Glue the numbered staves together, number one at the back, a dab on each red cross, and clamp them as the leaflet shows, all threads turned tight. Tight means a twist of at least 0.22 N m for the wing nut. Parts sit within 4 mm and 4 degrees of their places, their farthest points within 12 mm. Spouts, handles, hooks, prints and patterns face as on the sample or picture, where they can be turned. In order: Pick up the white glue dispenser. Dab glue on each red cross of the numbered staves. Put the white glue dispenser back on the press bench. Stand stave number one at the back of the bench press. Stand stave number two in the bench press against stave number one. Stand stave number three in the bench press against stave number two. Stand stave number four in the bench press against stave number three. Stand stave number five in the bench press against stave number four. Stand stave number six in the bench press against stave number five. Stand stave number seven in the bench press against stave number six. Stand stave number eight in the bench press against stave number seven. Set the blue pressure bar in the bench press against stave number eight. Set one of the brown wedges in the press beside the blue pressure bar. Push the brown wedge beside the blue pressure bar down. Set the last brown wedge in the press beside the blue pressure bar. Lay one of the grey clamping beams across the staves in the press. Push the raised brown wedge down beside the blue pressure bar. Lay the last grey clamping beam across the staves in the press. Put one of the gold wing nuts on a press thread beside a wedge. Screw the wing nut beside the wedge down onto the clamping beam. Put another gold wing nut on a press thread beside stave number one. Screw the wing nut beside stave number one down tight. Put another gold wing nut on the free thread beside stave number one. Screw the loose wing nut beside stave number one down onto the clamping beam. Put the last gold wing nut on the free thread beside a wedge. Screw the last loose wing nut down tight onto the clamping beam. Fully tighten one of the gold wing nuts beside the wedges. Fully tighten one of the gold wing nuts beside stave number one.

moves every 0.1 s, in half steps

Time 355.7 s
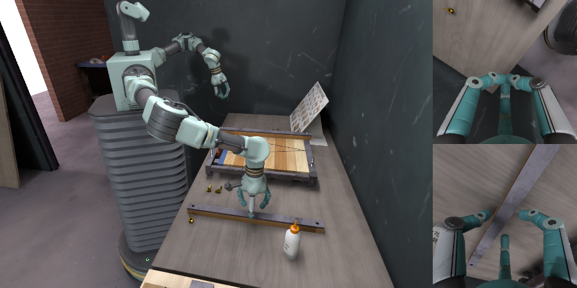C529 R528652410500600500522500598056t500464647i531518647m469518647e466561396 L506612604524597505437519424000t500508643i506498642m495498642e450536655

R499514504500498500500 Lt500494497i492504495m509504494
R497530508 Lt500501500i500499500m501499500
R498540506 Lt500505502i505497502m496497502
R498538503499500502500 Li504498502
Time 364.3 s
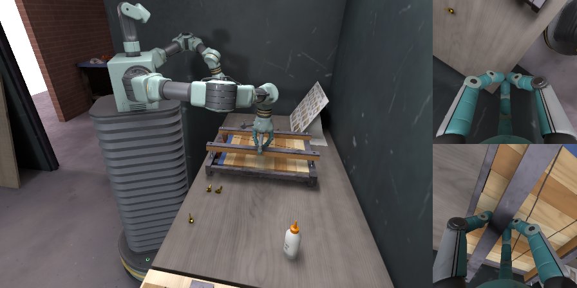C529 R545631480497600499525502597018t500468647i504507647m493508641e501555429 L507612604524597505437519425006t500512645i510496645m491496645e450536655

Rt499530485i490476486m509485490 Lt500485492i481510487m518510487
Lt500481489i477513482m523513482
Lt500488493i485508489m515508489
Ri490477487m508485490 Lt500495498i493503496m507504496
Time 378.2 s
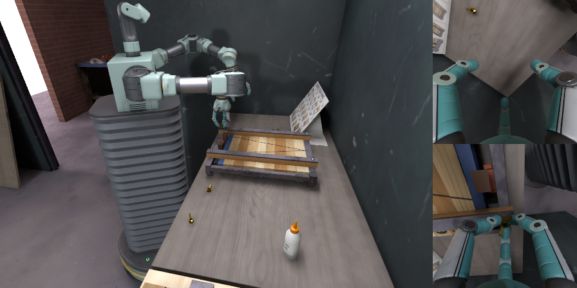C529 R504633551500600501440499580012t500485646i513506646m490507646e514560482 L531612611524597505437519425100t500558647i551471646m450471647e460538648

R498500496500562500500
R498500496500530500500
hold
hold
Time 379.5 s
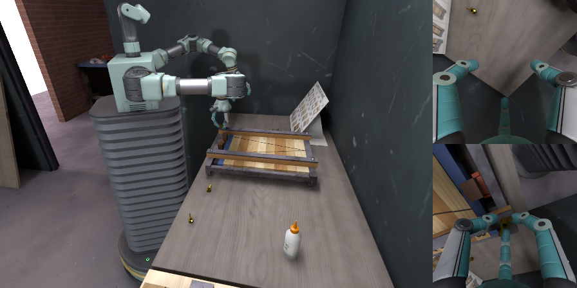C529 R504634551500600501458499591031t500475647i521511647m481512646e514562481 L531612611524597505437519425100t500558647i551471646m450471647e460538648

hold
R498496499
hold
hold
R491492499
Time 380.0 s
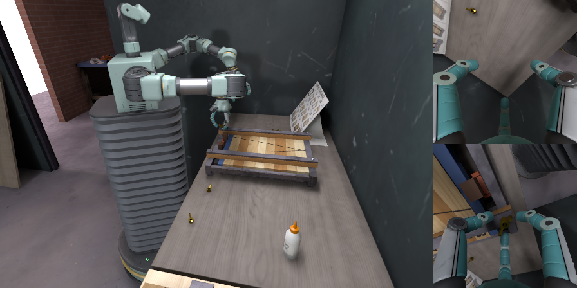C529 R504634551500600501458499591046t500469647i527516647m473516646e514562482 L531612611524597505437520425100t500558647i551471646m450471647e460538648

R476486500498500499500
R466482505
R466488512
R475494514
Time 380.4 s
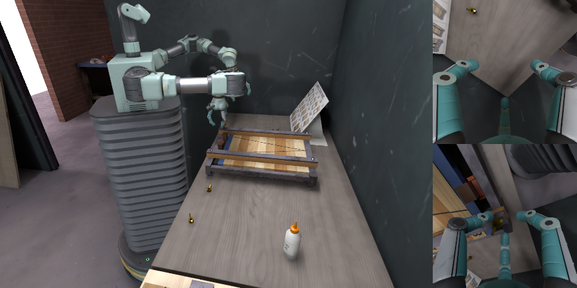C529 R500631552500600500458500591046t500469647i527516647m473516646e514560484 L531612611524597505437520425100t500558647i551471646m450471647e460538648

hold
hold
hold
hold
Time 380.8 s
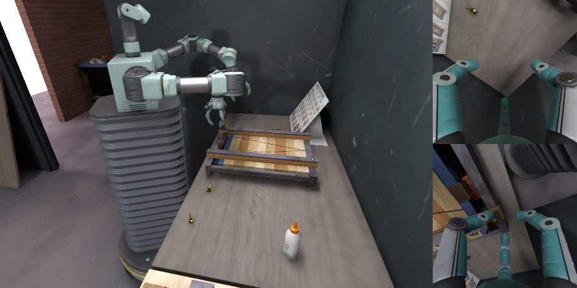C529 R498632553500600500458500591046t500469647i527516647m473516646e514561486 L531612611524597505437519425100t500558647i551471646m450471647e460538648

hold
R486498512
R480498527
R485498541
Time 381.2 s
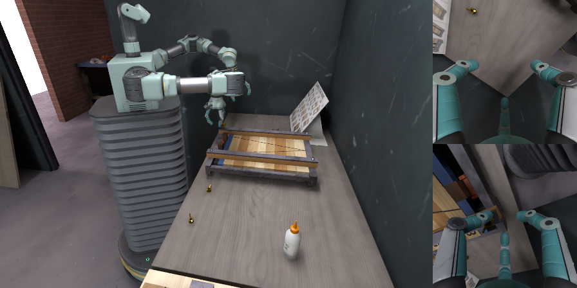C529 R497632555500600500458500591048t500467647i527516647m473516646e513561488 L531612611524597505437520425100t500558647i551471646m450471647e460538648

R501498543
R518498536t500504499
R534496525
R542496506t500504499
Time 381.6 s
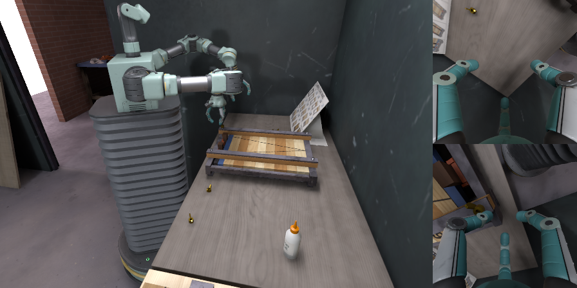C529 R499632562500600500458500591047t500468647i527516647m473516646e512561494 L531612612524597505437520425100t500558647i551471646m450471647e460538648

R543498489
R535500469
R522500457t500498501
R503498452t500497501
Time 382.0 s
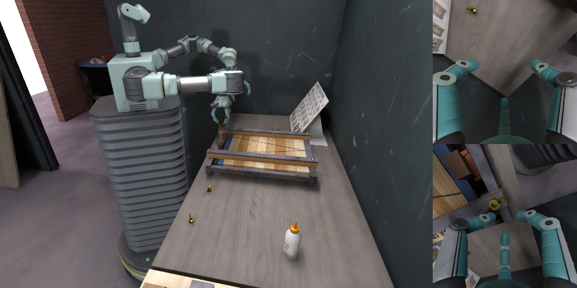C529 R506632559500600500458500591043t500473645i527516647m473516646e513560489 L531612612524597505437519424100t500558647i551471646m450471647e460538647

R486498455t500496501 L498496496
R469498465t500495501
R458498477
R454498496t500496501
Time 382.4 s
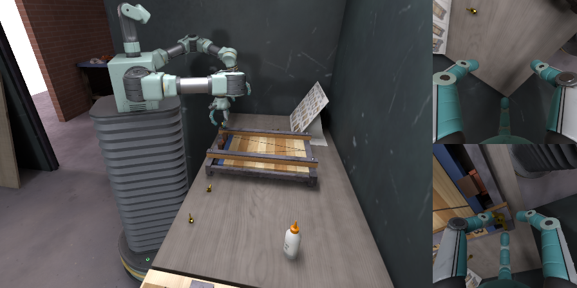C529 R502632552500600500458500591046t500469646i527516647m473516646e514561484 L531612611524597505437520425100t500558647i551471646m450471647e460538648

R456498513
R466498530
R479498539
R498498543t500503500
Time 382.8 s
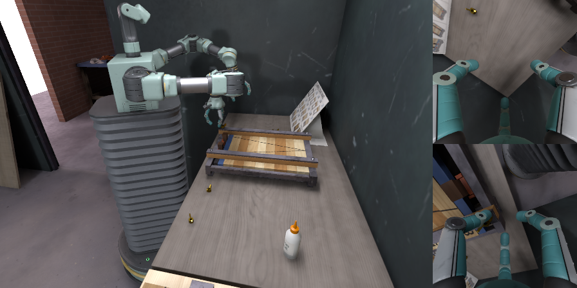C529 R496632556500600500458500591049t500464647i527516647m473516646e513561490 L531612611524597505437520425100t500558647i551471646m450471647e460538648

R516498539t500504500
R532498528t500506499
R541498515t500506499
R544498495
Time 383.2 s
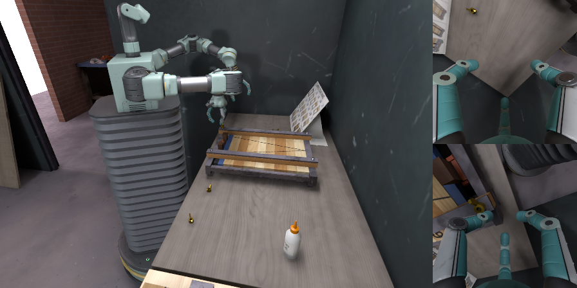C529 R500632563500600500458500591046t500469647i527516647m473516646e512562494 L531612611524597505437520425100t500558647i551471646m450471647e460538647

R541498478t500502499
R528498461
R513498452t500497500
R491498451t500495501
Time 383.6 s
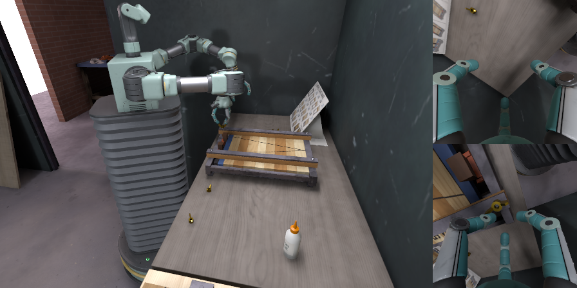C529 R506632558500600500458500591043t500474645i527516647m473516646e513561488 L531612612524597505437519424100t500558647i551471646m450471647e460538647

R475498460
R460498473t500495501
R455498487t500495501
R455498507
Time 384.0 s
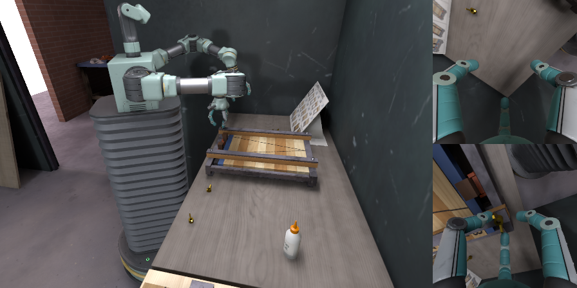C529 R501632552500600500458500591047t500468646i527516647m473516646e514561484 L531612611524597505437520425100t500558647i551471646m450471647e460538648

R461498523t500499501
R476498537500502500500
R491498543t500503500
R511498540t500505499
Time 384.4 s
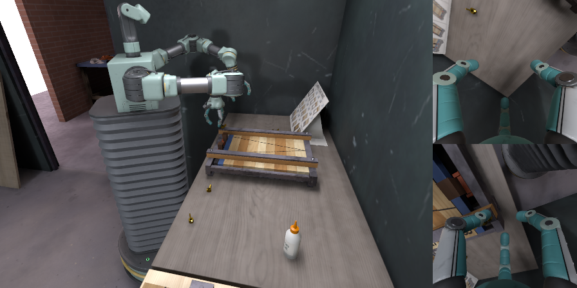C529 R496632558500600500458500591050t500464648i527516647m473516646e513562491 L531612611524597505437520425100t500558647i551471646m450471647e460538648

R525498533t500506499
R537498520t500506499
R545498503t500505499
R542498483
